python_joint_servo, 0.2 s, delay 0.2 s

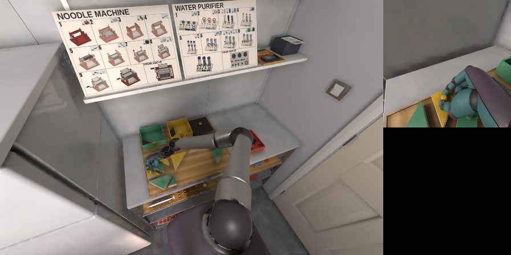R joints 40 98 64 91 -48 28 -18, 484 215 866, -43 40 -81, 68 73 0, 1, tips 16 35 124, 17 58 126, 6 43 70, -10 40 62, -21 39 57. Torso joints 813. Base. Camera 17 126 1697, 63 -23 -74, -34 -94 0
arm.servo_j([0.692, 1.717, 1.114, 1.593, -0.834, 0.496, -0.315])
arm.gripper.move(0.001)
arm.move_thumb(0.016, 0.035, 0.124)
arm.move_index(0.017, 0.058, 0.126)
arm.move_middle(0.006, 0.043, 0.070)
arm.move_ring(-0.010, 0.040, 0.062)
arm.move_little(-0.021, 0.039, 0.057)
torso.move(0.813)
base.move(0.000, 0.000, 0.000)

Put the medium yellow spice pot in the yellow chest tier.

arm.servo_j([0.694, 1.688, 1.121, 1.614, -0.826, 0.496, -0.296])
arm.gripper.move(0.000)
arm.move_thumb(0.016, 0.040, 0.123)
arm.move_index(0.017, 0.053, 0.124)
arm.move_middle(0.006, 0.043, 0.069)
arm.move_ring(-0.010, 0.041, 0.061)
arm.move_little(-0.021, 0.040, 0.055)
